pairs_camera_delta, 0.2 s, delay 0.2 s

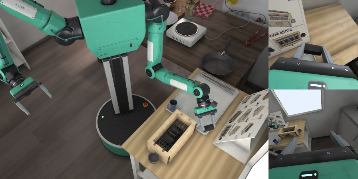R -431 63 1027, 72 69 -9, -66 62 -42, 110. L 413 206 1267, 23 96 15, -96 25 -12, 55. Base. Camera 1242, -6 -62 -78

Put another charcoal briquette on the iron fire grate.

R: position x=-1 y=+0 z=+0 rotation rx=-0.1 ry=+0.0 rz=+0.0 | L: position x=-74 y=+18 z=-66 rotation rx=+0.9 ry=+11.1 rz=+14.5 grip=-10 | base forward=+0 left=+0 turn_left=+0.0
